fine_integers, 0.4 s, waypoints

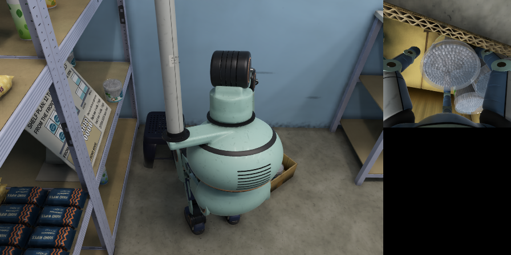R 293 -278 59, 1 -1 -100, 99 13 1, 114, tips 0 -65 147, 56 32 147, -56 33 147. Base. Camera -818 392 1393, 71 -23 -66, -29 -96 2
29344,-27761,5909,20711,23489,-27,11400,0,-6544,14697,5597,3220,14657,-5620,3265,14683,0,0,0

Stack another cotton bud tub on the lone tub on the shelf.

29349,-27737,4453,20695,23472,-18,11448,0,-6559,14694,5629,3232,14653,-5643,3288,14679,20,13,0
